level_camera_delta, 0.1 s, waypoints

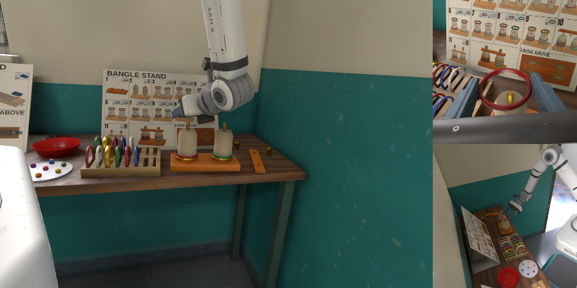R -73 131 659, -49 39 78, 83 -6 55, 67. Base. Camera 302, 2 32 95, 100 -7 0

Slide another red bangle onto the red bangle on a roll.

R506504499504506509496 B500500500
